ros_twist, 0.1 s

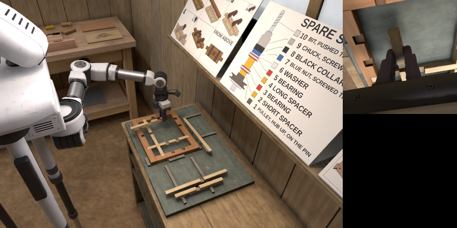R 690 196 873, 0 -7 -100, 3 -100 7, 16. Base. Camera 271 -795 1770, 33 70 -63, 90 -43 0

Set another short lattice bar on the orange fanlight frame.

twist: {linear: {x: -0.018, y: 0.016, z: -0.051}, angular: {x: -0.06, y: -0.01, z: -0.11}}
gripper: {position: 0.000}
cmd_vel: {linear: {x: 0.000, y: 0.000}, angular: {z: 0.00}}
